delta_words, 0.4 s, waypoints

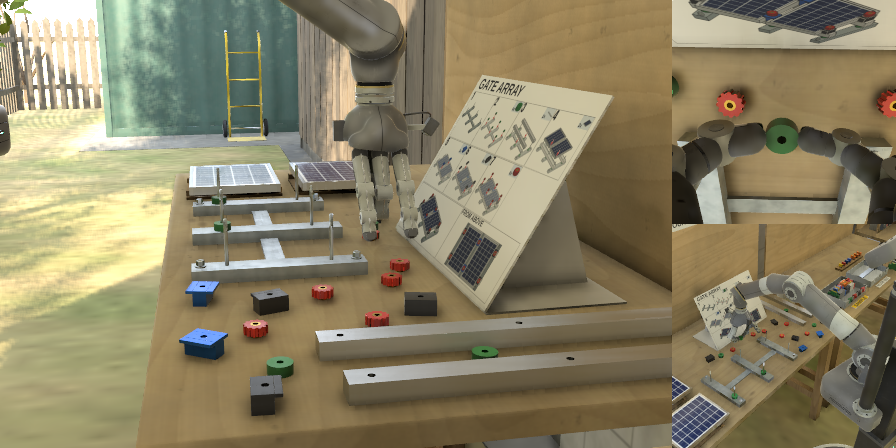R 60 291 1200, 1 100 0, 15 0 -99, 24, tips 0 -26 158, 30 114 166, 0 21 160, -30 111 168. Base. Camera 348, 0 25 97, 100 1 0

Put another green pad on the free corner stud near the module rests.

R left 49 up 49 away 101 tipaway 0 close 15t500501499i500498501m500498499r500501500 B500500500
